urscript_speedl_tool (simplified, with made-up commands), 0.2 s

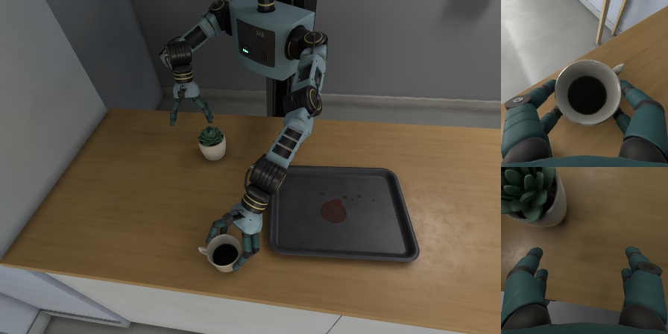R -244 643 766, 1 95 -30, -100 -1 -5, 112, tips 18 -66 131, 19 66 131, -19 66 131, -19 -66 131. L -91 667 286, -47 74 -49, -72 0 70, 81, tips 19 53 131, 19 -44 131, -19 -33 131, -19 43 131. Camera 716, -4 77 64, 100 5 0

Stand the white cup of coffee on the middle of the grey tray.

right: speedl(in_tool([0.000, 0.000, 0.000, 0.00, 0.00, 0.00]), a=5)
right: rq_move(0)
right: set_thumb([0.000, 0.000, 0.000])
right: set_index([0.000, 0.000, 0.000])
right: set_middle([0.000, 0.000, 0.000])
right: set_ring([0.000, 0.000, 0.000])
left: speedl(in_tool([0.000, 0.000, 0.000, -0.01, -0.01, -0.01]), a=5)
left: rq_move(118)
left: set_thumb([0.000, -0.077, 0.002])
left: set_index([0.000, 0.114, -0.015])
left: set_middle([0.000, 0.097, -0.030])
left: set_ring([0.000, -0.112, -0.020])
